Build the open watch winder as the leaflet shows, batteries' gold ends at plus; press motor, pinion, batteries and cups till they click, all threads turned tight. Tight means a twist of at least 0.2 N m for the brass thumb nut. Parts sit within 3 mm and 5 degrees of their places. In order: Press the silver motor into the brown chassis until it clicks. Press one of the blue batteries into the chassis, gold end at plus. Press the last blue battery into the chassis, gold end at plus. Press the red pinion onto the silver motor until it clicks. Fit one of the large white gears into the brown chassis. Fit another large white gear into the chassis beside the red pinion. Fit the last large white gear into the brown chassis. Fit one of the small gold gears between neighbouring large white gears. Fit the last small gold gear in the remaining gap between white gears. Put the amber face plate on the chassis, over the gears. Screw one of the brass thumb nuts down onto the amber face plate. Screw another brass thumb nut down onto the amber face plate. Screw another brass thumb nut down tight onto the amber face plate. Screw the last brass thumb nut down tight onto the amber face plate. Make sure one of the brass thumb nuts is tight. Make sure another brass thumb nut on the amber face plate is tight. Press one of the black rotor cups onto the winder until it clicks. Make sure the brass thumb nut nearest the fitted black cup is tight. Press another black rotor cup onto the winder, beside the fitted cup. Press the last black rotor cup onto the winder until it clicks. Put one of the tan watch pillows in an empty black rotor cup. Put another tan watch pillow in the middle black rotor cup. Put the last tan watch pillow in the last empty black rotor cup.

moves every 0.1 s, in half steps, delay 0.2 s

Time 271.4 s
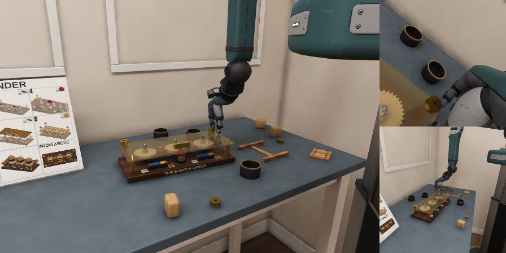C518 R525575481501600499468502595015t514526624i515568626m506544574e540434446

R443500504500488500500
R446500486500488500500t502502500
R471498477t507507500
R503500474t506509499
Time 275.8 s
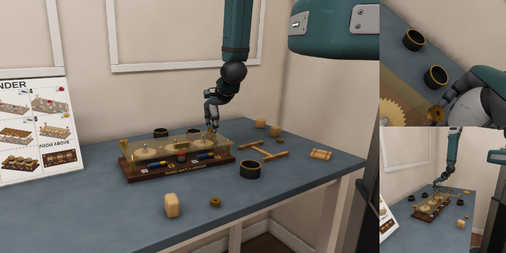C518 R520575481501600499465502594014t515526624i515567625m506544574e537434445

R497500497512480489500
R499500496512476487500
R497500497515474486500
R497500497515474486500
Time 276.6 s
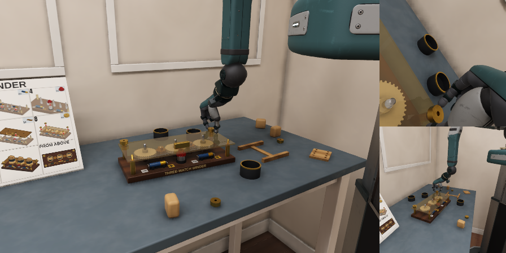C518 R519575481515597517439496579017t516525624i515570625m506544574e534436445

R497502495515476484500
R497502495515476484500
R497502495513480485500
R499502498509488492500
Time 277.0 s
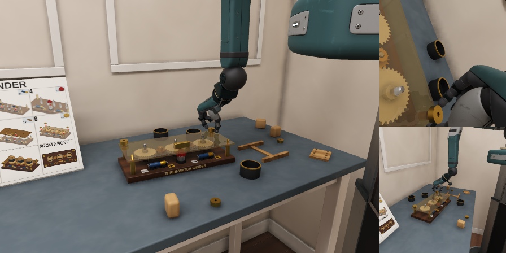C518 R519575481522592532425496566018t515524624i515570625m506544574e533438444

R498500499503496497500
hold
R500500500500500500500
Rt500504500i500495500
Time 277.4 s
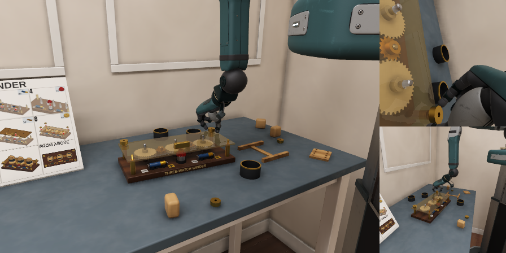C518 R519575481525589538420497560018t515524624i515570625m506544574e532439444

hold
Rt500504500i500495500
Rt500504500i500495500
Rt500504500i500495500
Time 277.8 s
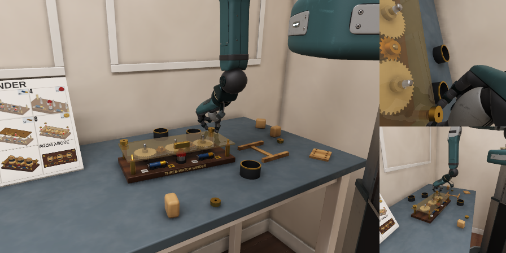C518 R519575481525589538420497560012t515527624i515566625m506544574e532439444

Rt500501500i500499500
Rt501506499i501494498m500500499
Rt501512497i502488496m500500497
Rt501515496i502485495
R500500500t501514495m500500497
Rt501516495i502484495m500500497
Rm500500497
Rt501515496m500500497
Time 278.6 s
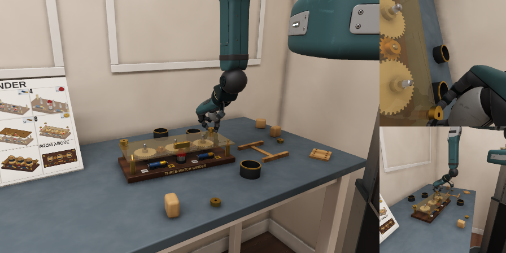C518 R519575481525589538420497560009t515530624i515563625m506544570e532439444

hold
Rm500500497
R500500500498504501500
R499498502492508506500
R501498502489514509500m500500497
R501498502489516509500
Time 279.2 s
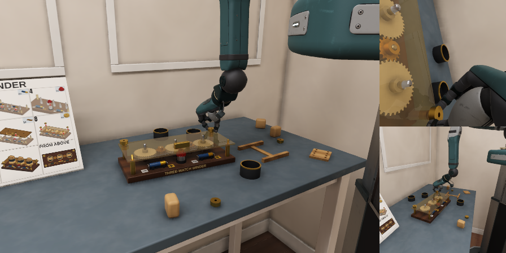C518 R519575481524591535422497562009t515529624i515563625m506544566e532438444

R501498502488518511500
R501498502488520513500
R503498503485524514500
R503498505487526517500
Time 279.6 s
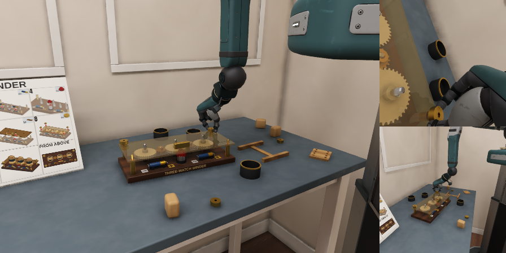C518 R519575481520595524431496572009t514529624i515563625m507544563e533437444

R503498503487526517500
R503498503489528517500
R503498503492522514500
R502500501496512507500
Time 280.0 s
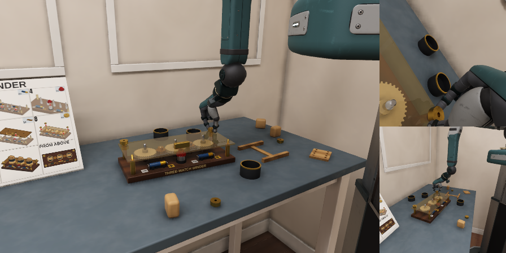C518 R519575481511599511447496585009t514529624i515563625m507544563e535435445

Rt503516495m500501499
hold
hold
R502498501496512507500
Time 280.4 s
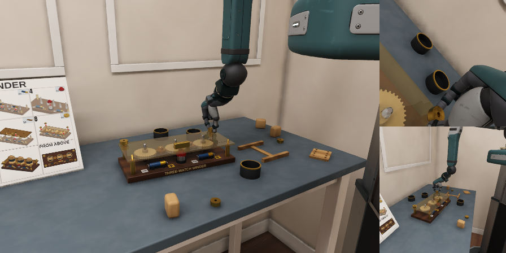C518 R519575481508599509452496587009t514529624i515563625m507545563e536435445

R504498501491524516500
R504500501492528519500
R504500501494526519500
R504500501495526517500
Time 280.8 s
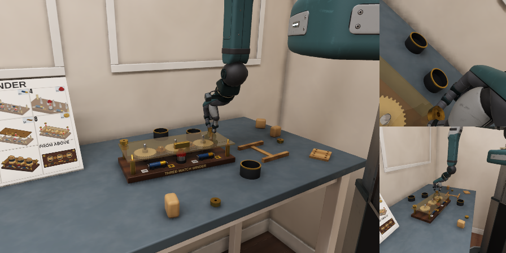C518 R519575481500600504464496593009t514529624i515563625m507545563e536435445

R504500501495526517500
R504500501496526520500
R504500499496526520500
R502500501498518514500
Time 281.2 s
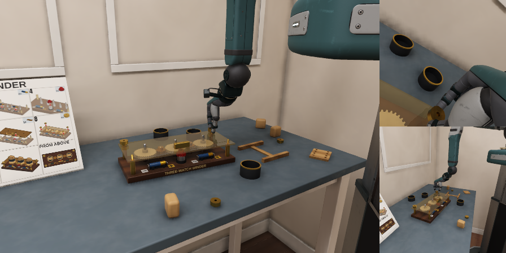C518 R520575481486599501484496599009t514529624i515563625m507545563e538436446

hold
hold
R502500499500510508500
R504500499499520516500t504516495i502485495
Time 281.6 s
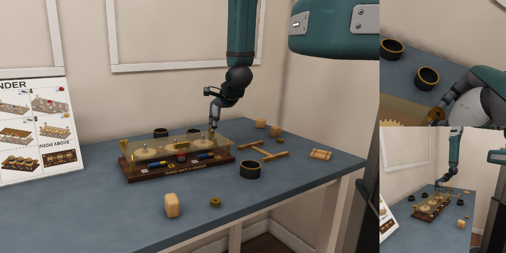C518 R520575481480598502492496600009t514529624i515563625m507545563e538437446

R504502499500526523500
R505502497501528525500
R505502497503526526500
R503502497503524524500
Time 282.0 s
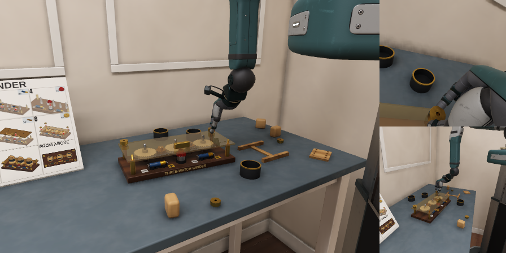C518 R520575481466594507510497599009t514529624i515563625m507545563e539439447

R502500499504514516500
hold
hold
Rt504512497i502489497
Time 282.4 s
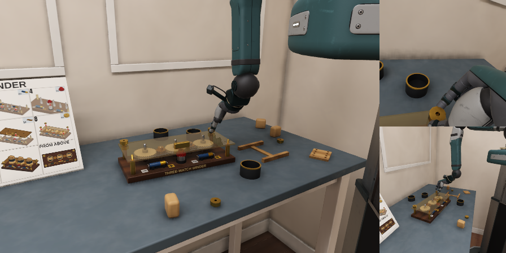C518 R520575481457589513521496598009t513530624i515563625m507545563e539442448

Rt502504499i501496499
Rt500499500i500501500
Rt500497500i500503500
Rt500495500i500505500
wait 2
Rt500498500
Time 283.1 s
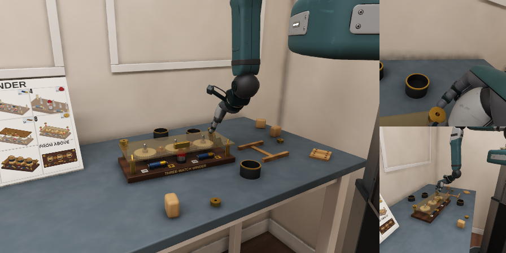C518 R520575481457589513521496598016t513525624i515568626m507545563e539442448

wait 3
R498500499503490490500
R498500499506480481500t500499500
R496500499507476477500
R496500499507476477500
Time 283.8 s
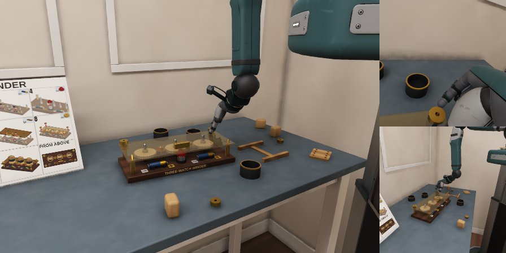C518 R520575481460591512516494599018t514524624i515569626m507545563e539442448

R496500501507474477500t498498500
R496502501507474477500t497498500
R496502499509474478500
R499502498509476478500t496498501
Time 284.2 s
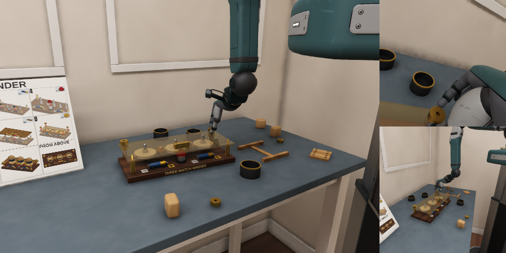C518 R520574481474596511496488599018t515524624i515569626m507545563e538440447

R498502499509474478500
R496504499507474477500t495498501
R496504499507474477500t493498500
R499504498509474478500t491498500
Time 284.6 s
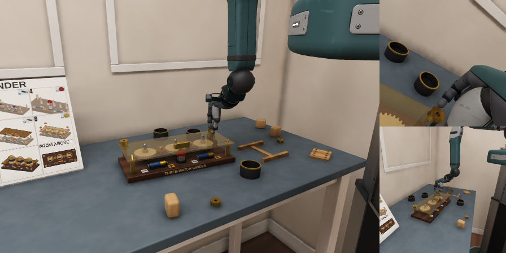C518 R519574481488598513475484596018t518524624i515569626m507545563e537439446

R499506498509474478500t493497500
R497506497509474478500t495497500
R496506499509474478500
R496504499511474478500t498496500
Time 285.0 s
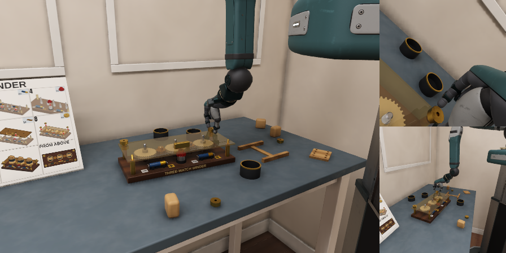C518 R519574481502598518455485588017t511525624i515569626m507545563e535438446

R496504499511474478500t498496500
R497504497509474478500t500497500
R497504497508476479500t502498500
R497502497508476479500
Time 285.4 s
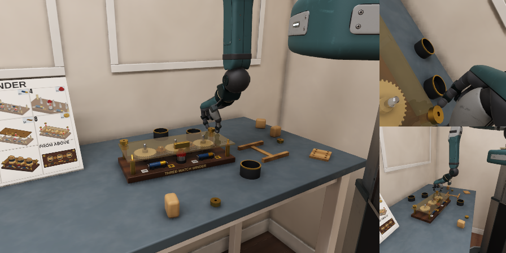C518 R519575481514596526437488577020t509523624i515569626m507545563e534438445

R497502497508474479500t503500500
R497502497510476480500t503502500m500499502
R499500498506486487500m500499505
Rt503502501m500499506
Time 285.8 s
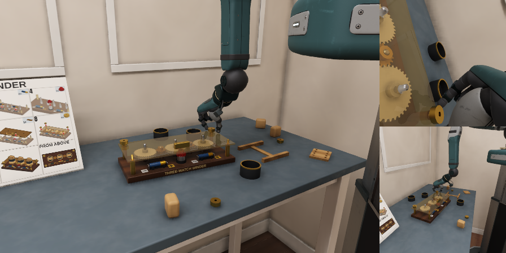C518 R519575481523591535423495563021t512521624i515569626m507545563e532439444

R500500500500500500500i500501500m500500506
Rm500500506
Rt501505500i500494500m500500506
R498500501t501506500i500494500
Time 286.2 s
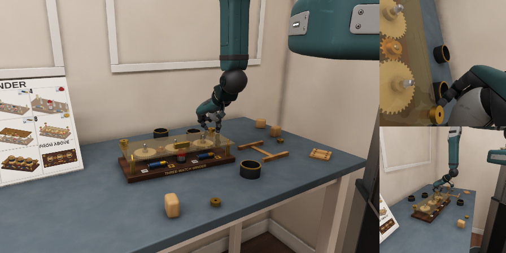C518 R519575480525589538420497560018t514523624i515570626m507544569e532439444

Ri500494500
R499500502t501505500i500499500
Rt501503499i500496499
Rt501508498i501490497m500500498
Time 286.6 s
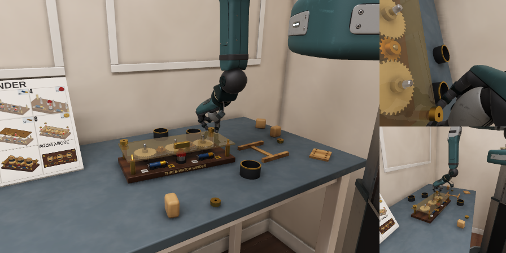C518 R519575481525589538420497560012t515528625i515566626m507544574e532439444

Rt501513496i502484495m500500497
Rt500508498i501490497
Rt500506498i501493498m500500497
Rm500500497
R498500499m500500497
Rm500500497
hold
Rm500500497
hold
